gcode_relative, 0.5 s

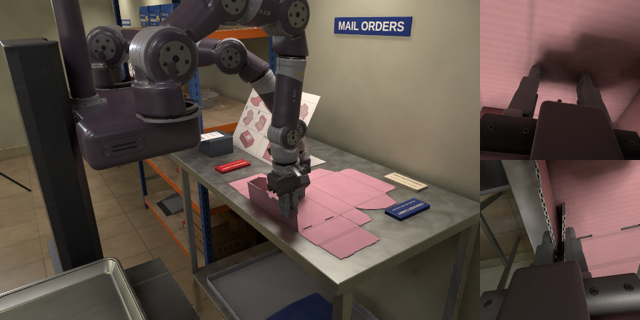R 367 -187 52, 9 0 -100, 100 -1 9, 16. L 482 -69 15, 0 0 -100, -100 0 0, 50. Base. Camera -204 -871 560, 49 79 -37, 84 -54 -4

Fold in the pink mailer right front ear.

T1 G91 G1 X0.4 Y-0.2 Z0.0 A-0.1 B0.0 C0.3 S40.2
T2 G91 G1 X0.0 Y0.0 Z0.0 A0.0 B0.0 C0.0 S50.1
